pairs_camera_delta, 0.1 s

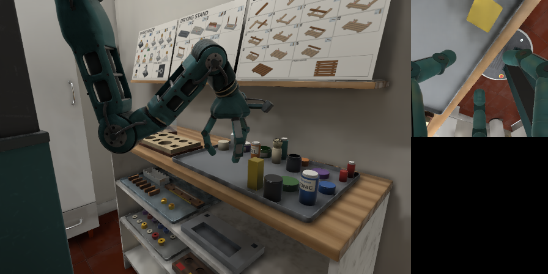R 63 38 605, 2 97 26, -72 19 -66, 70, tips 0 -43 153, 37 22 152, -38 22 152. Camera 287, -1 -97 -25

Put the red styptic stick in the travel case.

position x=-15 y=+1 z=-22 rotation rx=-0.3 ry=+0.9 rz=+0.5 grip=+1 thumb thumb_x=+0 thumb_y=+1 thumb_z=+0 index index_x=+0 index_y=+0 index_z=+0 middle middle_x=+0 middle_y=+0 middle_z=+1
